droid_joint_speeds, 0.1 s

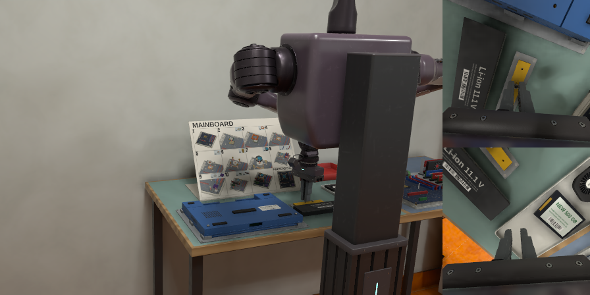R joints 80 79 -111 125 -66 -19 78, 308 -313 77, 0 0 -100, 81 -58 0, 14. L joints 75 -16 -111 67 -69 -7 99, 370 -143 27, 0 0 -100, 97 25 0, 7. Torso joints 800. Base. Camera -906 702 570, 90 -36 -24, -37 -93 2

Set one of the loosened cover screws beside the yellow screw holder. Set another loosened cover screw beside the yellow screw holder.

[0.00, 0.00, 0.00, 0.00, 0.00, 0.00, 0.00, 0.87, -0.03, 0.00, -0.03, -0.05, 0.03, 0.00, -0.04, 1.00, 0.000, 0.000, 0.000, 0.00]
